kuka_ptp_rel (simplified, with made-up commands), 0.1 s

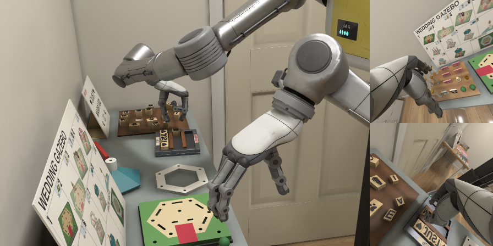R joints 71 -1 117 83 -98 -90 117, 396 -495 71, 7 3 -100, -98 17 -6, 16, tips 15 28 134, 16 73 135, 7 47 77, -11 44 69. L joints 30 44 -39 135 25 -99 62, 552 200 218, 0 0 -100, -100 0 0, 104, tips 9 10 133, 25 -112 135, 6 -113 135, -11 -113 131. Torso joints 812. Base. Camera 866 688 596, -36 -84 -39, -91 41 -5

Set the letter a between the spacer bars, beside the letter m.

R: PTP_REL {A1 2.39, A2 0.25, A3 3.98, A4 2.21, A5 -1.60, A6 7.33, A7 -8.28}
R: GRIP(17.2)
L: PTP_REL {A1 -0.15, A2 -0.04, A3 -0.15, A4 -0.11, A5 -0.25, A6 0.20, A7 -0.02}
SET_torso({t1 1.8})
